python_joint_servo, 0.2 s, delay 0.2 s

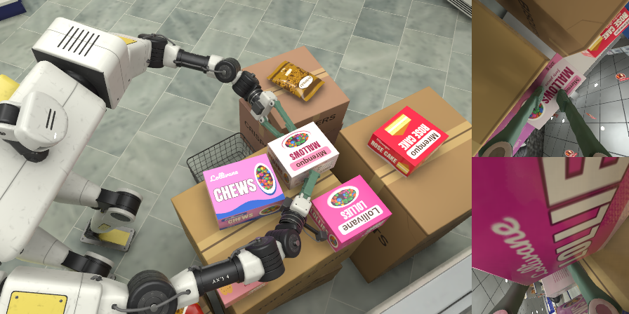R joints 112 -14 -70 32 -29 23 142, 791 296 589, 16 95 -25, -21 -21 -95, 26. L joints 36 54 5 95 -24 31 -16, 691 440 586, 76 -65 -5, 35 35 87, 29. Torso joints 66. Camera 747 -254 1582, -17 49 -86, 96 28 -3
right.servo_j([1.947, -0.242, -1.219, 0.554, -0.505, 0.407, 2.471])
right.gripper.move(0.026)
left.servo_j([0.623, 0.942, 0.080, 1.662, -0.427, 0.540, -0.278])
left.gripper.move(0.029)
torso.move(0.066)

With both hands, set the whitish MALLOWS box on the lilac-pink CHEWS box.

right.servo_j([1.964, -0.209, -1.169, 0.677, -0.551, 0.322, 2.498])
left.servo_j([0.608, 0.967, 0.139, 1.742, -0.435, 0.486, -0.209])
